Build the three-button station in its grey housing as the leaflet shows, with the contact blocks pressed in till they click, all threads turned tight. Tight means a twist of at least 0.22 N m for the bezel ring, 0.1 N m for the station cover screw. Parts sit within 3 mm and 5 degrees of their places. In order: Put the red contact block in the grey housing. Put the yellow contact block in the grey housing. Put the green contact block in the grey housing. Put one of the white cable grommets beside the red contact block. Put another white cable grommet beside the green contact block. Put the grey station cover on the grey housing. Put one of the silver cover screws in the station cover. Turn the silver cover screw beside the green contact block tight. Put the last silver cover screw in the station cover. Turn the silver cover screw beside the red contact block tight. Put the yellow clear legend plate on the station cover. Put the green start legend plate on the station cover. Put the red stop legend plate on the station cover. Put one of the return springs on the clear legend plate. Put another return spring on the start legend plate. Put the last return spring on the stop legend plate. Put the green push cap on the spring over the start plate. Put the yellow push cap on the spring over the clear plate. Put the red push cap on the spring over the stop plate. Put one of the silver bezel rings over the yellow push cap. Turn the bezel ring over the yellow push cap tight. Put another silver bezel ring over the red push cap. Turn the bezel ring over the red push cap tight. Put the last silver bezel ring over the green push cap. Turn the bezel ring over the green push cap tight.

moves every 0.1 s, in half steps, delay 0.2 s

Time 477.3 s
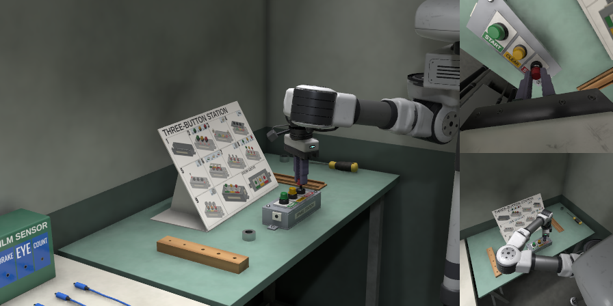C516 R553647684501600500457500590018e548573595

R500504500
hold
R500504500
hold
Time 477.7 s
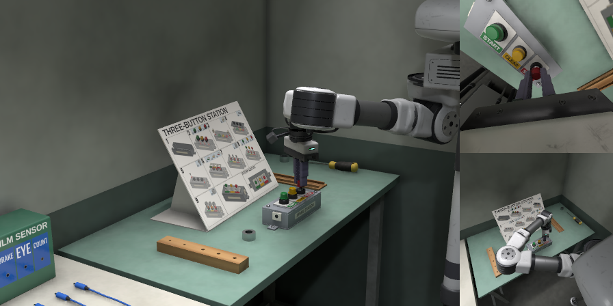C516 R552648684501600501457500590018e548574595

R500504500
hold
hold
hold
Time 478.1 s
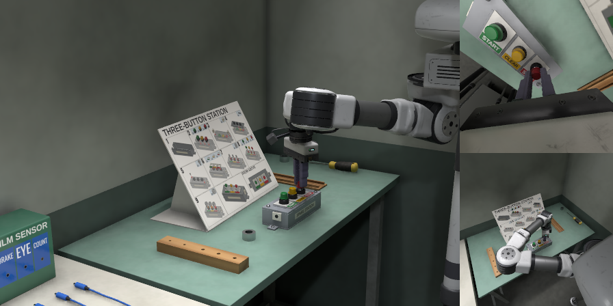C516 R552649684501600500457500590018e548574595

R500504500
R500506500500500500510
R500506500500500500507
hold
hold
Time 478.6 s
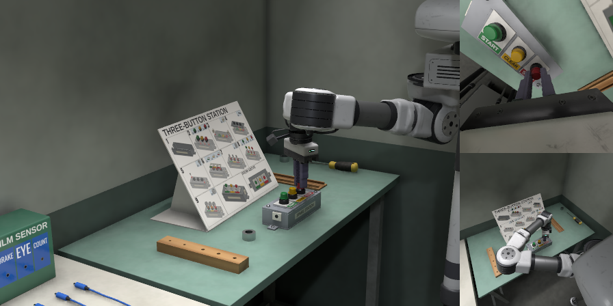C516 R552649684501600500457500590019e548575595

hold
hold
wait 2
R500486500
R500470503
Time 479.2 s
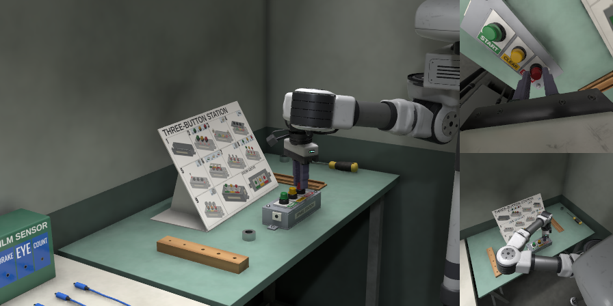C516 R552649684501600500457500590025e548575595

R500458516500496500500
R500456534501492498528
R500470571502486494500
R500488605504482493500
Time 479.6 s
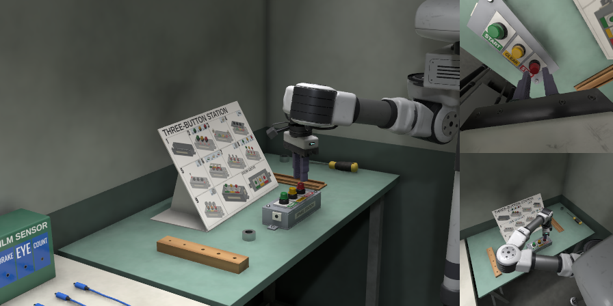C516 R553642687501600501454500589025e548571597

R501500629504478493500
R500502639505474494500e466516623
R501500642506474492500e475522626
R502500643506474492500e485522623
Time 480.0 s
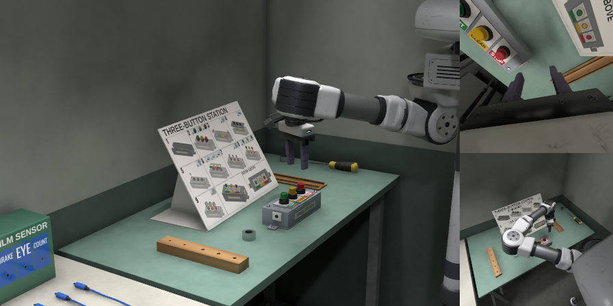C516 R552640711506600504442500581053e540572620

R501502645508474494500
R501502645508472494500
R498500645510472495500
R498498645510472495500
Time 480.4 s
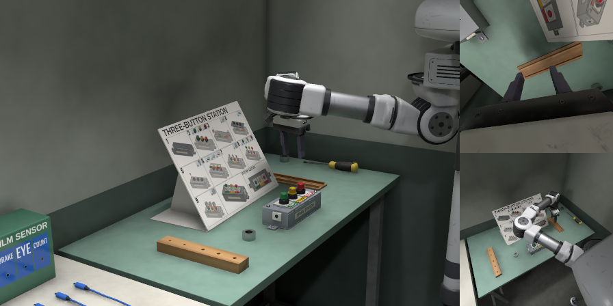C516 R553641741511599510428501569053e539576645

R498500645510474495500
R498502645510474495500
R497502646511474496500
R498504645511474496500
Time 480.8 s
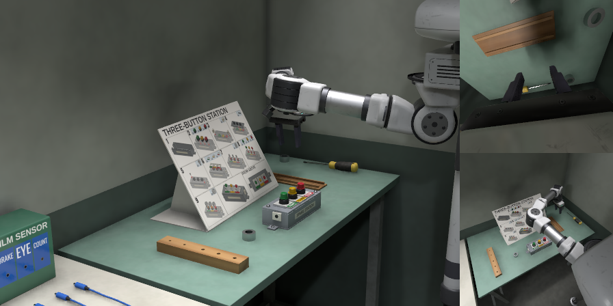C516 R553640770513598517416501554053e545580669

R497520639510474498500
R495540630510476498500
R496564601508480499500
R496578567507486501500
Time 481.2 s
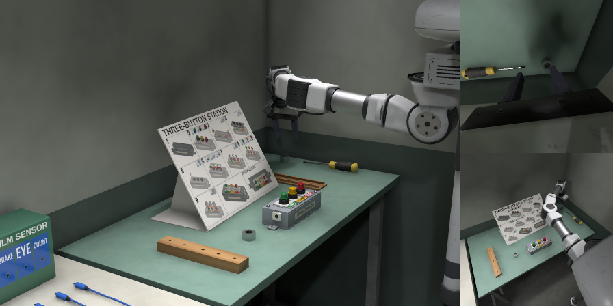C516 R553644798512596525408501539053e559586694

R494566532
R495542512
R496516502
hold
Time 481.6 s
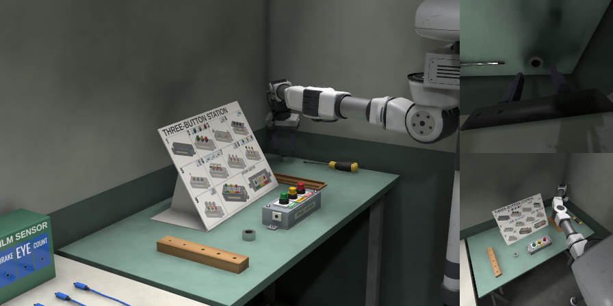C516 R552657807511595529406501533053e568594703

hold
hold
hold
R500512500
R501524498
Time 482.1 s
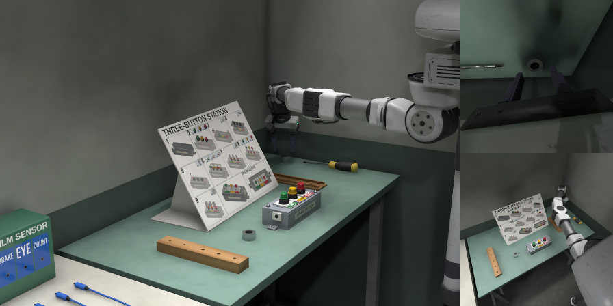C516 R552657807510595529406500533053e567594703

R501532498
R501530498
R500522500
R500514500
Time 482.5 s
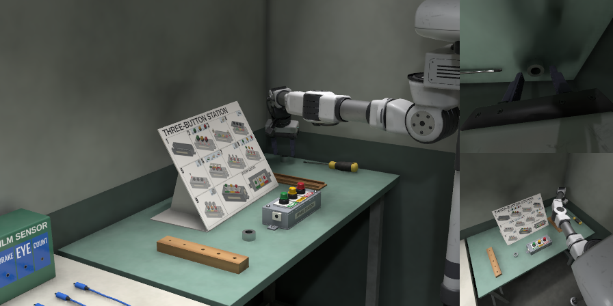C516 R552663807510595529406500533053e568597703

hold
hold
hold
R500500500500500500462
